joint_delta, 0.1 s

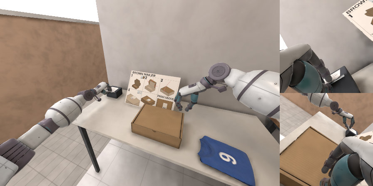R joints 113 39 -75 87 106 -70 -40, 792 -78 170, 0 1 -100, 11 99 1, 13, tips 21 41 153, 30 74 155, 6 75 154. L joints 70 49 -27 69 74 -14 -20, 991 548 86, 71 -6 -70, -70 6 -71, 4, tips 21 -44 153, 30 -68 155, 6 -70 155. Torso joints 373. Base. Head 17 29. Camera 241 26 549, 84 25 -49, 29 -96 0

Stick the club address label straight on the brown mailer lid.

R500499500499500500500499t500500501i500500500m500501500 L502499498497504499496496t500494498i499507498m500502499 B500500500
